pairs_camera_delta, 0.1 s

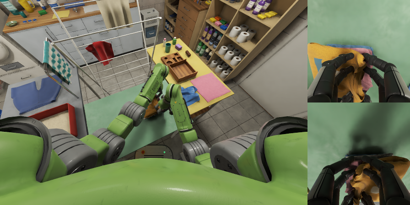R 54 54 766, -21 45 87, -89 29 -36, 16, tips 18 -16 147, 18 16 147, -18 19 147, -18 -17 147. L 2 -56 822, -16 53 83, 90 -27 35, 21, tips 19 18 147, 18 -19 147, -18 -20 147, -18 19 147. Base. Head 0 62. Camera 1600, 0 -47 -88

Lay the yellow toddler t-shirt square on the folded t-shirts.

R: position x=+3 y=+1 z=+5 rotation rx=+0.4 ry=+2.0 rz=-0.5 grip=+8 thumb thumb_x=+0 thumb_y=-5 thumb_z=+0 index index_x=+0 index_y=+5 index_z=+0 middle middle_x=+0 middle_y=+4 middle_z=+0 ring ring_x=+0 ring_y=-4 ring_z=+0 | L: position x=+2 y=+1 z=+4 rotation rx=+0.4 ry=+1.3 rz=-0.7 grip=+4 thumb thumb_x=+0 thumb_y=+3 thumb_z=+0 index index_x=+0 index_y=-3 index_z=-1 middle middle_x=+0 middle_y=-4 middle_z=+0 ring ring_x=+0 ring_y=+4 ring_z=+0 | base forward=+0 left=+0 turn_left=+0.0
